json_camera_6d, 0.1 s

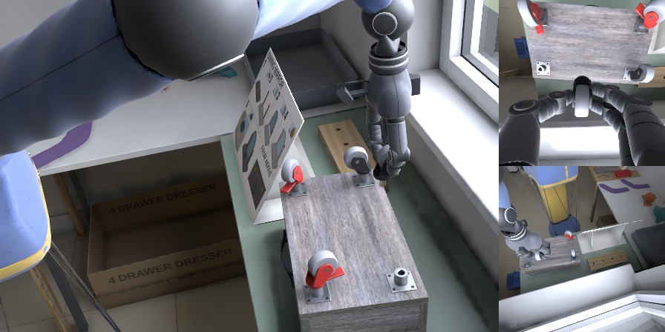R 248 -15 987, 16 80 57, -5 -57 82, 23, tips 0 -23 176, 15 22 178, -15 23 178. Camera 1657, -14 -81 -57
{"arm": {"position": [0.248, -0.015, 0.987], "rotation": [-0.986, 0.160, 0.046, -0.055, -0.572, 0.818], "gripper": 0.023, "thumb": [0.000, -0.023, 0.176], "index": [0.015, 0.022, 0.178], "middle": [-0.015, 0.023, 0.178]}}

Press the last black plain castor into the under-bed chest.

{"arm": {"position": [0.253, 0.032, 0.959], "rotation": [-0.985, 0.167, 0.049, -0.056, -0.572, 0.818], "gripper": 0.008, "thumb": [0.000, 0.006, 0.162], "index": [0.015, -0.002, 0.167], "middle": [-0.015, -0.001, 0.168]}}
